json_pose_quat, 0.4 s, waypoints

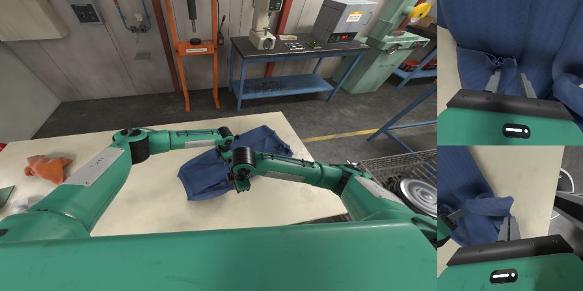R 379 -95 934, 1 1 -100, -98 -20 -1, 3. L 582 -56 826, 0 0 -100, -92 -39 0, 42. Base. Head -3 52. Camera 131 -5 1539, 62 -3 -79, -5 -100 0
{"right": {"position": [0.379, -0.095, 0.934], "rotation": [0.004, -0.775, 0.632, -0.001], "gripper": 0.003}, "left": {"position": [0.582, -0.056, 0.826], "rotation": [0.001, 0.834, -0.551, 0.001], "gripper": 0.042}, "base": [0.000, 0.000, 0.000], "head": [-0.050, 0.900]}

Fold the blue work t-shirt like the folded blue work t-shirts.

{"right": {"position": [0.379, -0.094, 0.935]}, "left": {"position": [0.584, -0.055, 0.826], "rotation": [0.001, 0.834, -0.551, 0.000], "gripper": 0.036}, "head": [-0.052, 0.899]}
